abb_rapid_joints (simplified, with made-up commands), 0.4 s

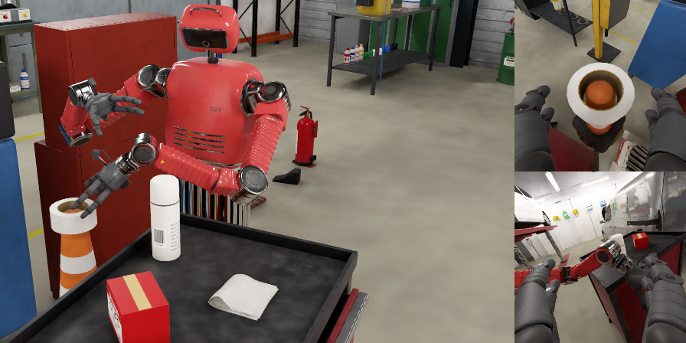R joints 32 47 -14 135 91 -48 96, 424 -84 273, 37 92 -10, 88 -39 -28, 126, tips 18 -74 147, 18 74 147, -18 74 147, -18 -74 147. L joints 55 14 -48 91 57 -70 83, 594 -81 71, 36 -65 -67, -88 -48 -1, 126, tips 18 81 143, 18 -80 143, -18 -79 143, -18 80 143. Torso joints 721. Camera 1801 1059 816, -83 -41 -38, -45 89 3
T_ROB_R: MoveAbsJ [31.7,47.1,-14.2,134.7,91.4,-48.1,95.8], v10, fine, tool0;
T_ROB_R: g_MoveTo 126.1;
T_ROB_R: Set_thumb [18.4,-73.8,146.7];
T_ROB_R: Set_index [18.4,73.6,146.7];
T_ROB_R: Set_middle [-18.4,73.6,146.7];
T_ROB_R: Set_ring [-18.4,-73.6,146.7];
T_ROB_L: MoveAbsJ [54.6,13.6,-47.7,91.3,56.7,-69.5,83.3], v10, fine, tool0;
T_ROB_L: g_MoveTo 126.1;
T_ROB_L: Set_thumb [18.4,80.6,142.8];
T_ROB_L: Set_index [18.4,-79.9,143.1];
T_ROB_L: Set_middle [-18.4,-79.5,143.3];
T_ROB_L: Set_ring [-18.4,79.9,143.3];
Set_torso [720.9];

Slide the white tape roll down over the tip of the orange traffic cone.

T_ROB_R: MoveAbsJ [31.6,47.1,-14.2,134.6,91.5,-48.1,95.7], v10, fine, tool0;
T_ROB_L: MoveAbsJ [56.3,20.5,-42.6,102.3,62.4,-77.5,87.1], v300, fine, tool0;
T_ROB_L: Set_thumb [18.4,80.5,142.8];
T_ROB_L: Set_index [18.4,-79.2,143.8];
T_ROB_L: Set_middle [-18.4,-79.3,143.4];
T_ROB_L: Set_ring [-18.4,80.0,143.2];
